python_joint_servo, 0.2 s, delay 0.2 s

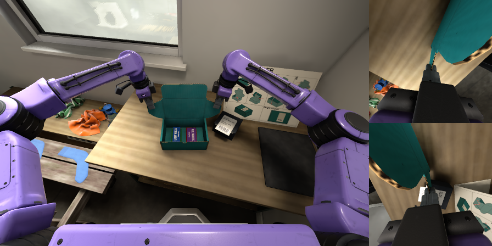R joints 91 36 98 82 -50 -113 6, 577 -151 191, 3 12 -99, 98 -22 0, 2. L joints 105 37 78 83 -44 -99 -1, 574 154 190, 3 -12 -99, -97 -24 0, 2. Torso joints 727. Base. Head 0 52. Camera 125 0 636, 62 0 -79, 0 -100 0
right.servo_j([1.586, 0.634, 1.706, 1.438, -0.869, -1.967, 0.103])
right.gripper.move(0.002)
left.servo_j([1.828, 0.643, 1.363, 1.457, -0.764, -1.730, -0.016])
left.gripper.move(0.002)
torso.move(0.727)
base.move(0.000, 0.000, 0.000)
head.move(-0.001, 0.908)

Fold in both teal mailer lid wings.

right.servo_j([1.635, 0.675, 1.636, 1.556, -0.896, -1.893, 0.499])
right.gripper.move(0.000)
left.servo_j([1.908, 0.665, 1.270, 1.571, -0.789, -1.637, 0.368])
left.gripper.move(0.000)
torso.move(0.728)
